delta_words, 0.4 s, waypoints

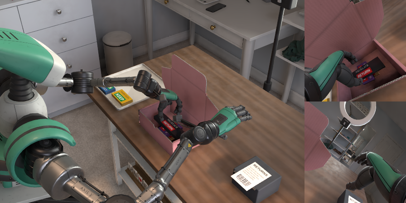R 244 825 946, 50 76 41, 58 -65 49, 80, tips 15 -1 124, 21 94 125, 4 95 125, -12 95 122, -28 97 106. L 40 940 1148, 1 100 -1, -84 1 -54, 57, tips 15 -11 125, 24 -83 126, 6 -82 125, -10 -40 64, -22 -39 59. Base. Camera 1042, -2 60 80, 100 3 0

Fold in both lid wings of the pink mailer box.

R right 0 close 22t500516500i500489500m500491500r500488500l501488503 L left 36 up 48 away 50 tipaway 4 cw 1 tipright 7 close 2t500499500i500501500m500501500r500500501l500501501 B500500500
